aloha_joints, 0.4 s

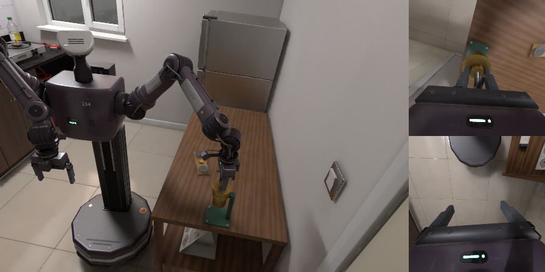R joints 151 3 -133 119 -30 39 -157, 375 -12 149, 0 0 -100, 0 100 0, 110. L joints -13 143 -35 85 -38 55 -162, 368 634 203, 0 0 -100, -99 -12 0, 33. Torso joints 682. Base. Camera 1046 515 872, -83 3 -56, -3 99 10
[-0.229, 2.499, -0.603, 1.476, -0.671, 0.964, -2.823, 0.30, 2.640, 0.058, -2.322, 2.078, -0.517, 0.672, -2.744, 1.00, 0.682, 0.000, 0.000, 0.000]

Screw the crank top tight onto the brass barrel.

[-0.229, 2.500, -0.605, 1.477, -0.668, 0.966, -2.829, 0.69, 2.640, 0.059, -2.323, 2.078, -0.517, 0.672, -2.744, 1.00, 0.682, 0.000, 0.000, 0.000]
